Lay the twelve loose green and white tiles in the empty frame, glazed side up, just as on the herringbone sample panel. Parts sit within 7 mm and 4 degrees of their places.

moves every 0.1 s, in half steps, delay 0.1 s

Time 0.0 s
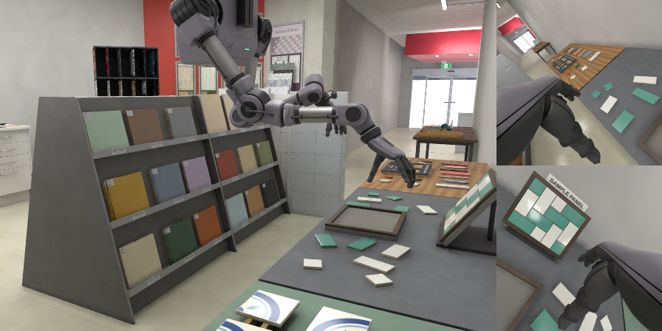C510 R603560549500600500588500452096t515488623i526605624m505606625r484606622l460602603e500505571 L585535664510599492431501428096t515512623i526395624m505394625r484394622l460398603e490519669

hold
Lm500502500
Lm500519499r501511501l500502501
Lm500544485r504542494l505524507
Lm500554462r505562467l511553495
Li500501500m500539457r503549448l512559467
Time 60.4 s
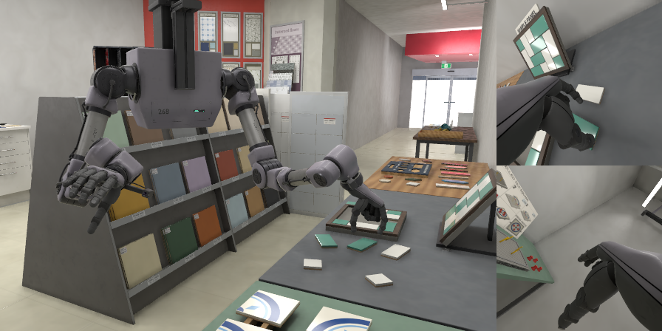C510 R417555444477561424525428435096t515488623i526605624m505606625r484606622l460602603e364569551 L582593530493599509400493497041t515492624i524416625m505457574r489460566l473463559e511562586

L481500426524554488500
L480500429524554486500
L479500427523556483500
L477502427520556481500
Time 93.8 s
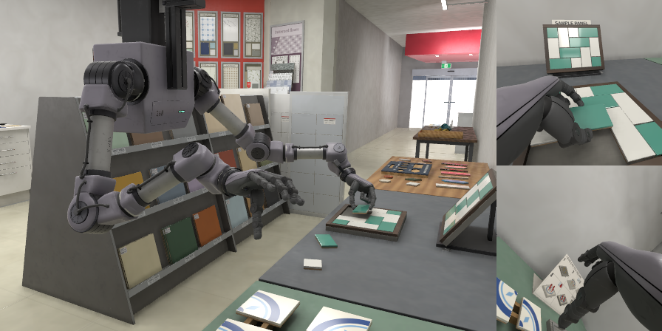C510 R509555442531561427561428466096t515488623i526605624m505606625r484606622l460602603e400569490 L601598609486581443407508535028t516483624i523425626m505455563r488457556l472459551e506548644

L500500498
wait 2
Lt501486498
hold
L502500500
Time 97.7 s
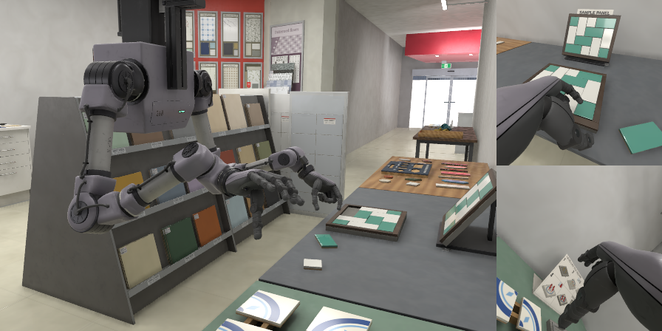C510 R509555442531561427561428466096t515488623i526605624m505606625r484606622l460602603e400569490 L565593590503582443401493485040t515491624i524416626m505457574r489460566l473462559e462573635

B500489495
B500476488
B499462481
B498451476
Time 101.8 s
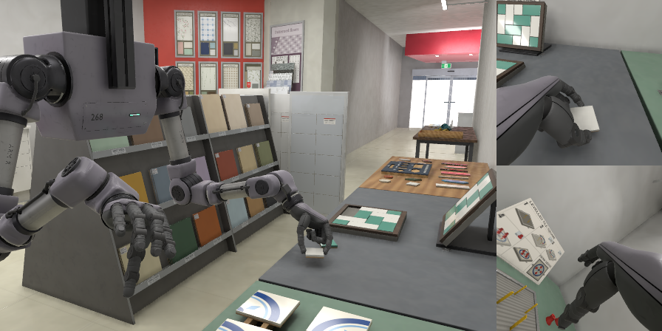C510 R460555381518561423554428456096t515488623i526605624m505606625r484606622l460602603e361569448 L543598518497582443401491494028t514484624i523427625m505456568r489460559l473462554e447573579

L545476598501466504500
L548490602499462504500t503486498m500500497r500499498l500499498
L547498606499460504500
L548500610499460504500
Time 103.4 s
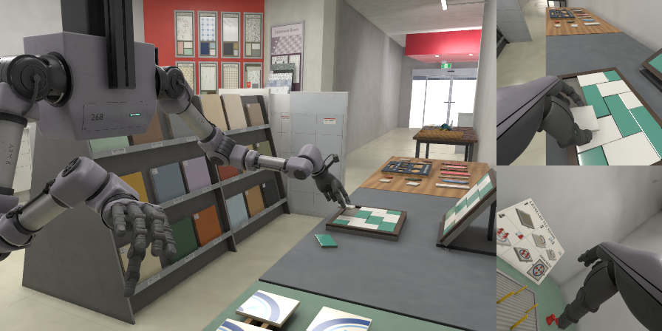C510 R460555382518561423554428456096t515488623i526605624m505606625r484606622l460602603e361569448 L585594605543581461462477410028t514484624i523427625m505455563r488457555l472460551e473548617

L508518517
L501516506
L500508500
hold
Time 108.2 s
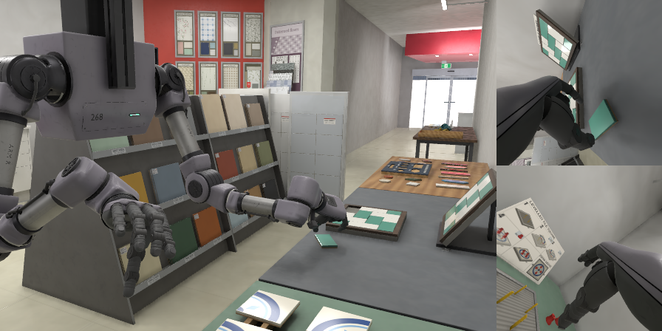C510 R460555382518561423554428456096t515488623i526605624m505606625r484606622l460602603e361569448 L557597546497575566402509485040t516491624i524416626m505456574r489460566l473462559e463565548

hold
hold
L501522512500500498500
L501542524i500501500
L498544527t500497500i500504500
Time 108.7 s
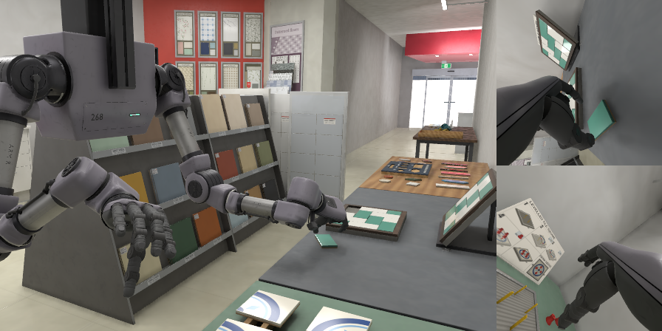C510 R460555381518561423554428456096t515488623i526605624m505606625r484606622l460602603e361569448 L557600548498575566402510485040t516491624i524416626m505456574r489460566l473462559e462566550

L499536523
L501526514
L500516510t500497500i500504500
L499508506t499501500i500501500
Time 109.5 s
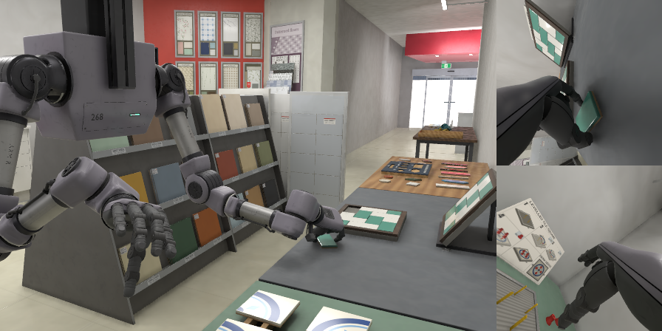C510 R460555382518561423554428456096t515488623i526605624m505606625r484606622l460602603e361569448 L557607553498576565402510485032t514487624i523424626m505456574r489460566l473462559e462567553

Lt501495500i499507499
Lt501499500i499504499
Lt501494499i499508498m500500499r500500499l500500499
L498502500t502489499i499512498m500500497r500500497l500500497
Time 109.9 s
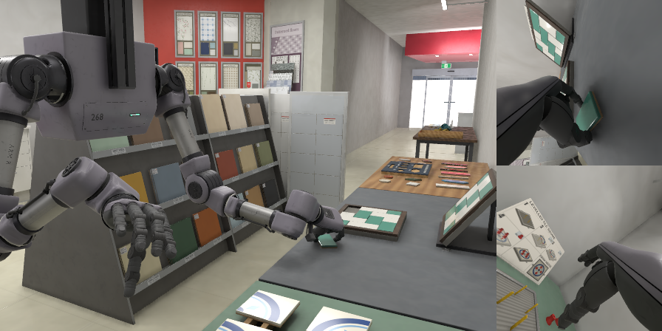C510 R460555382518561423554428456096t515488623i526605624m505606625r484606622l460602603e361569448 L558607553498576565402511485029t514486624i523426626m505456574r489460566l473462559e462567553

L499488504500502500500t502487498i499514497
L501472512498504500500m500500497r500500497l500500498
L513452532498508500500t502486498i499514497m500500497r500500497l500500498
L528440551496510501500m500500497l500500498
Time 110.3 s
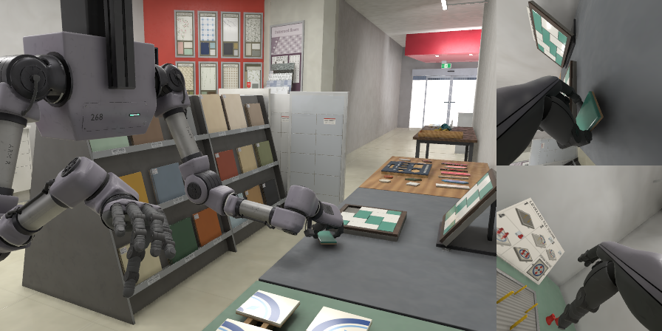C510 R459555381518561423554428456096t515488623i526605624m505606625r484606622l460602603e361569448 L558602556500576565401510488028t514485624i523428626m505456569r489460562l473462556e461568557

L543446579494516501500m500500497r500500497l500500498
L553460599494520499500
L558478612492522500500m500500497r500499497l500499498
L561490615492524502500
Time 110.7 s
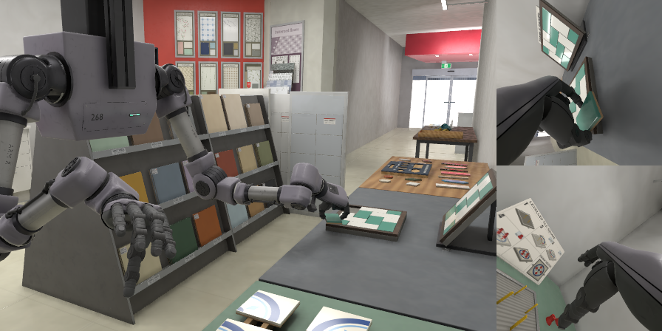C510 R460555382518561423554428456096t515488623i526605624m505606625r484606622l460602603e361569448 L569593576508579560400509501028t514485624i523428626m505456566r489460558l473462554e467566578

L561498615492524502500m500500497r500499498l500499498
L561500615492524500500
L561498615490524500500
L562498617490526502500m500499499r500498499l500499499
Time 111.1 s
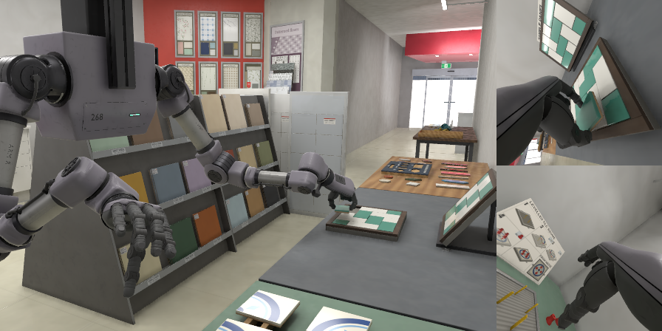C510 R459555382518561423554428456096t515488623i526605624m505606625r484606622l460602603e360569448 L583593601518583553402508519028t514485624i523428626m505456563r488459556l472461552e473556602

L557498606492522502500
L550502595494520501500
L539506571494516501500
L526508550496510501500
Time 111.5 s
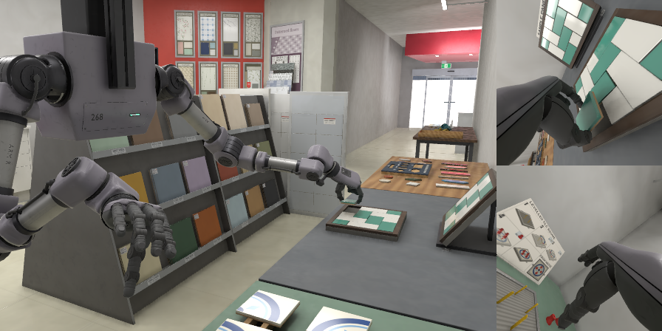C510 R460555382518561423554428456096t515488623i526605624m505606625r484606622l460602603e360569448 L594593621524586546406508533029t514485624i523428626m505455563r488457556l472460551e480546612

L514512524
L504514507500502500500
L500510500
hold
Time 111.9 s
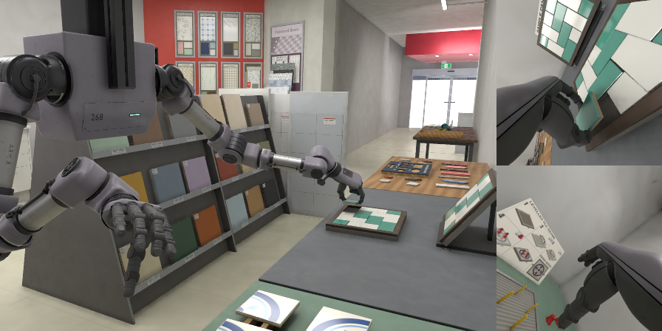C510 R459555382518561423554428456096t515488623i526605624m505606625r484606622l460602603e361569448 L596596624525586544407508536029t514485624i523428626m505455563r488457556l472460551e482545611

hold
L502506498498498500500
L503510495
L503508495500498498500
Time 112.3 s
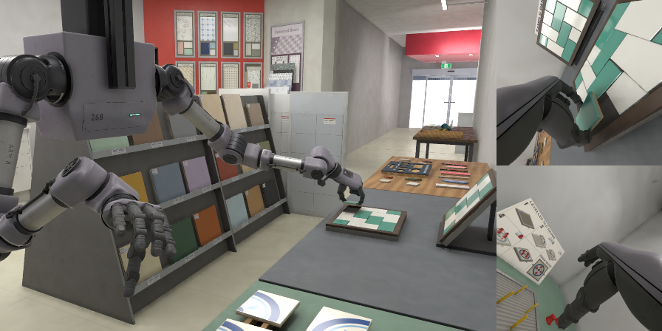C510 R460555382518561423554428456096t515488623i526605624m505606625r484606622l460602603e361569448 L596597623524587544407508535029t514485624i523428626m505455563r488457556l472460551e483545609

L502504498
L498508500500500500500
L500512502
L500512500
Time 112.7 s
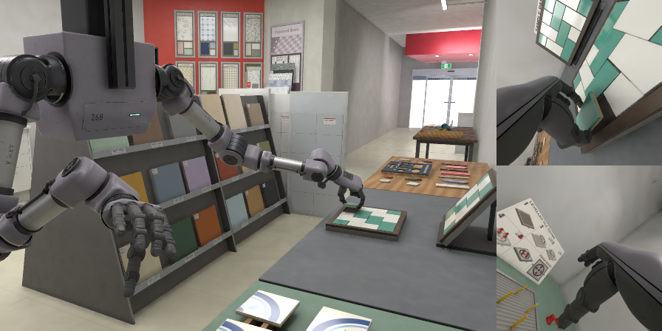C510 R460555382518561423554428456096t515488623i526605624m505606625r484606622l460602603e361569448 L596599623524587544407509534029t514485624i523428626m505455563r488457556l472460551e483546608

L500508500t501489499i499510498
L500506500t500496500i500504500
L502504500t500501500i500499500
hold
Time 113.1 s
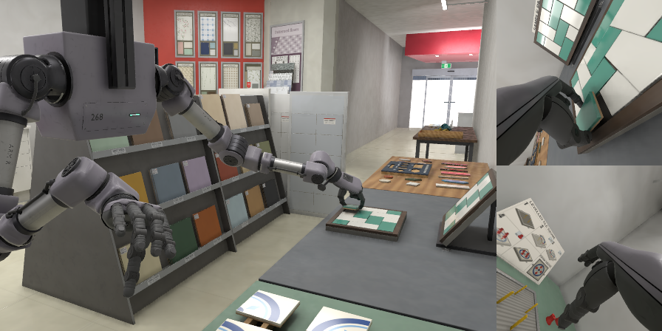C510 R460555382518561423554428456096t515488623i526605624m505606625r484606622l460602603e361569448 L597600623524587544407509534030t513486624i523427626m505455563r488457556l472460551e483546607

Lt500501500i500499500
Lt500501500
Lt501503500i501494500m500501505r500502504l500501503
Lt501506500i501491500m500502507r500501505l500501504
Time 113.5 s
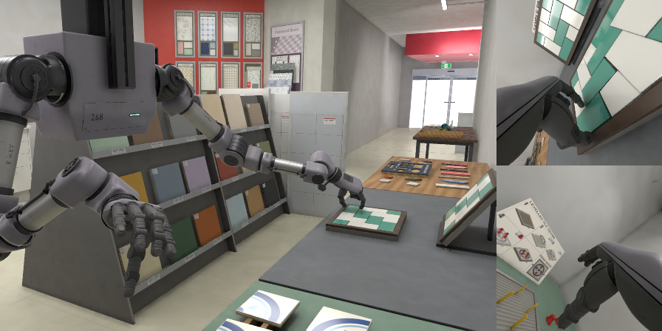C510 R460555382518561423554428456096t515488623i526605624m505606625r484606622l460602603e361569448 L597600623524587544407509534033t514488624i523424626m505456564r488457557l472460552e483546607

Lm500502508r500501505l500501504
Lt501503500m500500506r500501505l500501505
L498498500t501500500m500499504r500501505
L498488502t500499500r500501504l500501503
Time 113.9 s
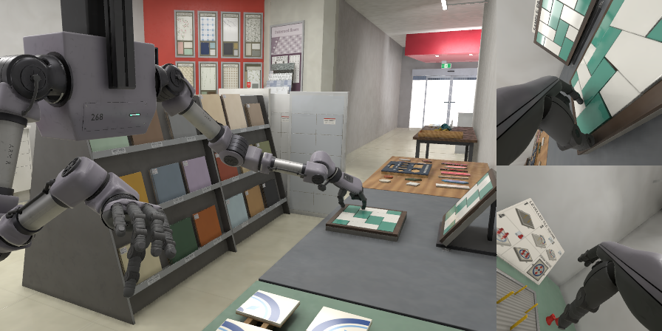C510 R460555382518561423554428456096t515488623i526605624m505606625r484606622l460602603e361569448 L597600623524587544407509534041t515493624i524417626m505457573r489459564l473462558e483546607

L500476508m500500501
L501456524t500499500m500500501
L502438543
L501424567
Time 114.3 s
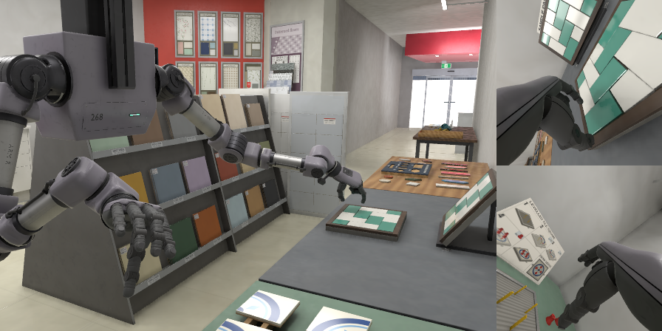C510 R460555381518561423554428456096t515488623i526605624m505606625r484606622l460602603e361569448 L597591628524586544407509534040t515491624i524417626m505456574r489460566l473462559e482542614

L501416586
L502414588
L501420576
L500428553
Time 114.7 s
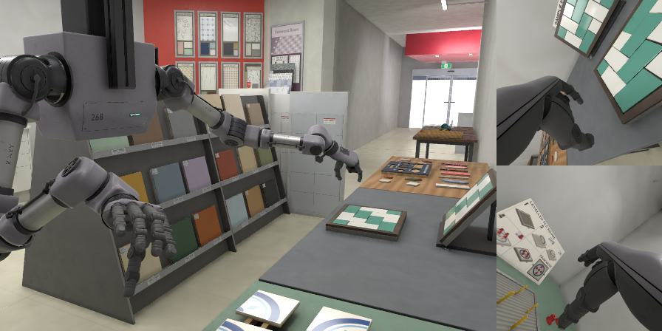C510 R460555382518561423554428456096t515488623i526605624m505606625r484606622l460602603e361569448 L597573646524586544407509535040t515491624i524417626m505456574r489460566l473462559e482527628

L499440533
L500466516
L499490504
hold
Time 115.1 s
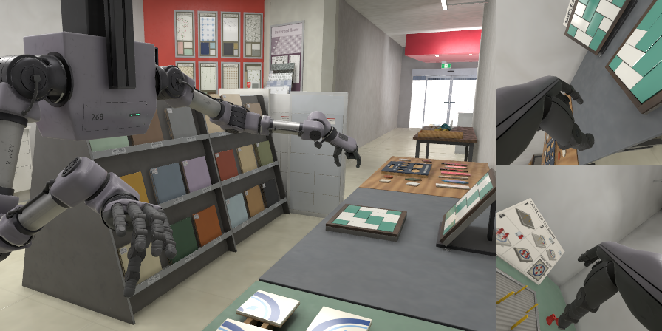C510 R460555382518561423554428456096t515488623i526605624m505606625r484606622l460602603e361569448 L597565650524587544407509535040t515491624i524417626m505456574r489460566l473462559e482520633

hold
hold
hold
hold
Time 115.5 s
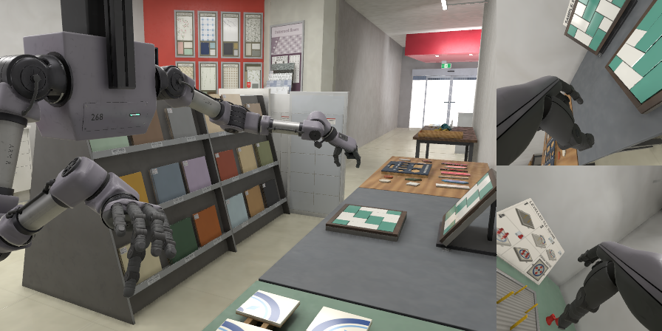C510 R460555382518561423554428456096t515488623i526605624m505606625r484606622l460602603e361569448 L597565650524587544407509534040t515491624i524417626m505456574r489460566l473462559e482520633

hold
hold
hold
hold
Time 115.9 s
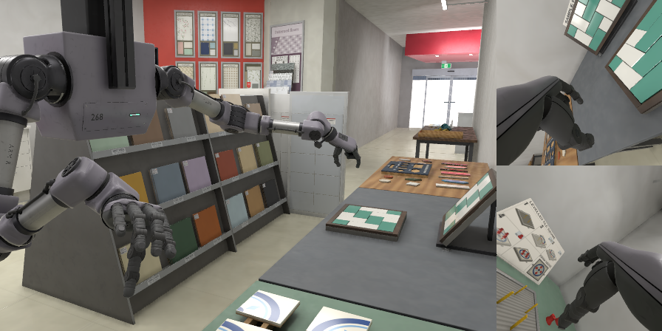C510 R460555382518561423554428456096t515488623i526605624m505606625r484606622l460602603e361569448 L597565650524587544407509534040t515491624i524417626m505456574r489460566l473462559e482520633

done
